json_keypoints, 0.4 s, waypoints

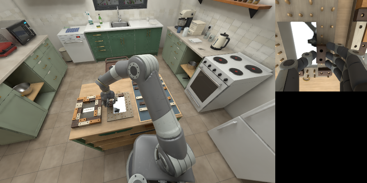R 465 435 70, -1 3 -100, -20 98 3, 24, tips 0 -24 176, 30 23 178, 0 23 178, -30 23 178. Base. Camera 16 161 814, 63 3 -78, 4 -100 0
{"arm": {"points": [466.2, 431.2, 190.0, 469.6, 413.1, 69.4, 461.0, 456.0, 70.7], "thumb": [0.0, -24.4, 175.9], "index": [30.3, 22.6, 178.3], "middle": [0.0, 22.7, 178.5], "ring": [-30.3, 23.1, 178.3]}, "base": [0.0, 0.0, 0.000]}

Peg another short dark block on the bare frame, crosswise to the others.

{"arm": {"points": [465.4, 435.3, 186.5, 467.7, 425.6, 66.1, 460.9, 453.7, 67.2], "thumb": [0.0, -15.7, 172.5], "index": [30.3, 17.8, 177.0], "middle": [0.0, 17.0, 176.7], "ring": [-30.3, 19.3, 176.9]}}
